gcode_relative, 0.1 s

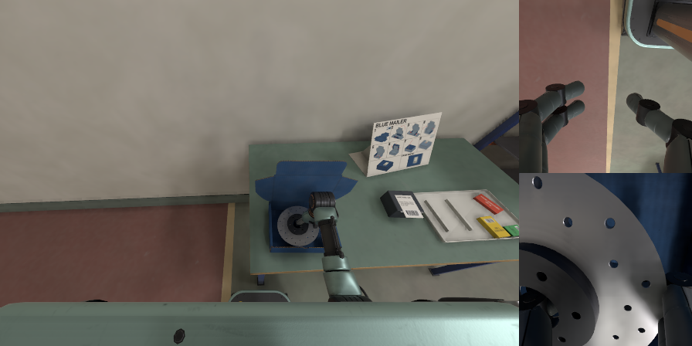R 423 -219 827, -1 0 -100, 0 -100 0, 0, tips 0 -6 127, 12 5 128, -12 5 129. L -144 285 702, -24 0 -97, 0 -100 0, 44, tips 0 31 145, 12 -30 147, -12 -30 147. Base. Head 0 52. Camera 128 -2 1595, 62 0 -78, 0 -100 0

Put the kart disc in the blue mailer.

T1 G91 G1 X-0.2 Y0.3 Z-7.0
T2 G91 G1 X0.1 Y0.4 Z-0.1 A0.0 B0.0 C0.0 S44.5
